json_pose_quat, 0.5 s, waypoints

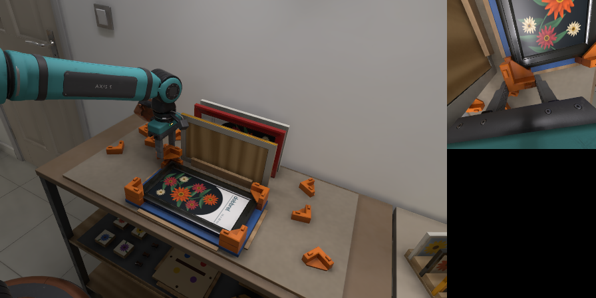R 620 -190 91, 0 0 -100, -100 4 0, 53. Camera -10 -648 645, 76 31 -57, 42 -90 8
{"arm": {"position": [0.620, -0.190, 0.091], "rotation": [0.001, 0.691, -0.722, -0.002], "gripper": 0.053}}

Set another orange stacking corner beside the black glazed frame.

{"arm": {"position": [0.621, -0.193, 0.083], "rotation": [0.001, 0.694, -0.720, -0.001], "gripper": 0.043}}
